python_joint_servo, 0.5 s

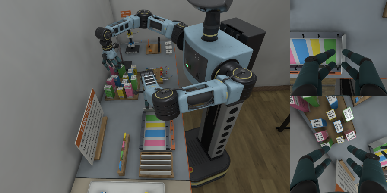R joints 108 65 -101 98 -82 94 80, 480 -335 1056, 0 0 -100, -68 73 0, 41, tips 19 -29 131, 19 29 131, -19 29 131, -19 -29 131. L joints 89 0 -107 98 -93 74 -13, 333 -82 893, 0 0 -100, -37 -93 0, 15, tips 19 16 131, 19 -15 131, -19 -15 131, -19 15 131. Torso joints 725. Base. Camera 493 599 1656, -14 -70 -70, -95 30 -12
right.servo_j([1.883, 1.133, -1.760, 1.710, -1.431, 1.644, 1.394])
right.gripper.move(0.041)
right.move_thumb(0.019, -0.029, 0.131)
right.move_index(0.019, 0.029, 0.131)
right.move_middle(-0.019, 0.029, 0.131)
right.move_ring(-0.019, -0.029, 0.131)
left.servo_j([1.558, 0.006, -1.861, 1.711, -1.628, 1.289, -0.230])
left.gripper.move(0.015)
left.move_thumb(0.019, 0.016, 0.131)
left.move_index(0.019, -0.015, 0.131)
left.move_middle(-0.019, -0.015, 0.131)
left.move_ring(-0.019, 0.015, 0.131)
torso.move(0.725)
base.move(0.000, 0.000, 0.000)

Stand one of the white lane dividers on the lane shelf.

right.gripper.move(0.042)
right.move_index(0.019, 0.029, 0.132)
right.move_middle(-0.019, 0.029, 0.132)
right.move_ring(-0.019, -0.029, 0.132)
left.servo_j([1.546, 0.017, -1.878, 1.717, -1.645, 1.274, -0.231])
left.gripper.move(0.004)
left.move_thumb(0.019, 0.010, 0.131)
left.move_index(0.019, -0.009, 0.131)
left.move_middle(-0.019, -0.010, 0.131)
left.move_ring(-0.019, 0.011, 0.131)
base.move(0.000, 0.000, 0.001)
